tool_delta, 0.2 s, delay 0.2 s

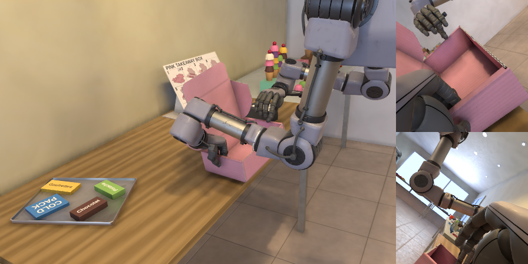R 229 444 1209, -35 73 -59, -35 -68 -64, 27, tips 4 29 123, 23 71 126, 5 71 125, -13 72 122, -33 72 109. L 35 543 1067, 10 98 19, -61 21 -76, 5, tips 16 -45 120, 22 -65 128, 5 -66 128, -12 -66 125, -32 -67 111. Base. Camera 1387, -2 37 93, 100 6 0

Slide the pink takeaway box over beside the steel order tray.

R502499497500500500512t512491502i500500500m500500500r500500500l500501501 L496498500501500501495t500501501i500500500m500501500r500501500l500501500 B500500500
